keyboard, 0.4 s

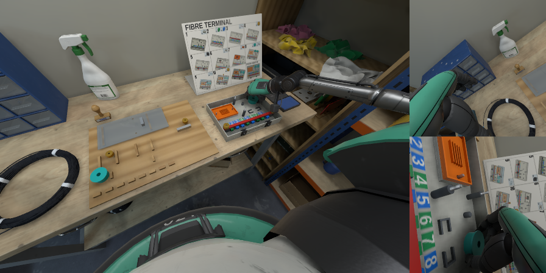R 243 441 536, 19 88 42, -89 -3 45, 24, tips 15 18 125, 15 72 126, 6 43 73, -10 41 65, -21 39 59. L -463 63 133, 1 100 0, 45 0 -89, 96, tips 15 12 123, 21 -106 124, 4 -106 125, -13 -107 122, -28 -104 102. Base. Head -18 52. Camera 1365, 1 82 57, 100 -2 0

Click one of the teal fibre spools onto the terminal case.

R> f2 z6 thumb 0 -8 0 index 0 6 0
